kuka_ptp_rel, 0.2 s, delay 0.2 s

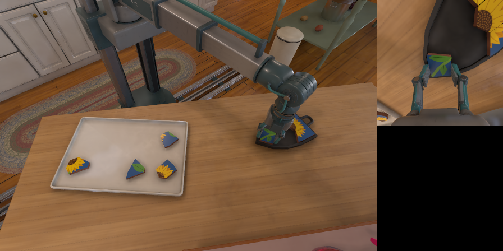R joints -4 89 194 194 0 -89 68, 896 58 37, 0 0 -100, 90 44 0, 47. Torso joints 588. Camera 1006 -381 627, -45 35 -82, 62 78 -1

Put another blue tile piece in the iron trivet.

GRIP(62.5)
